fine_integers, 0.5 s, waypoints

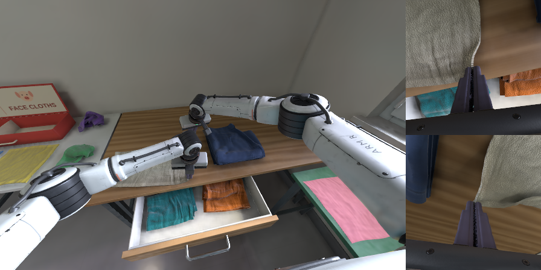R 695 -68 895, 45 11 -89, -21 98 2, 2. L 491 -27 822, 18 4 -98, -12 -99 -7, 3. Base. Head -12 42. Camera 152 -17 1369, 73 -15 -67, -21 -98 0
69528,-6787,89540,-2695,26475,951,232,49150,-2679,82226,-30688,1901,-2757,258,0,0,0,-2083,7319

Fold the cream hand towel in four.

70298,-6021,91480,-1667,26580,951,55,48364,-1998,86111,-30687,2405,-2919,200,3,-1,0,-2063,7308
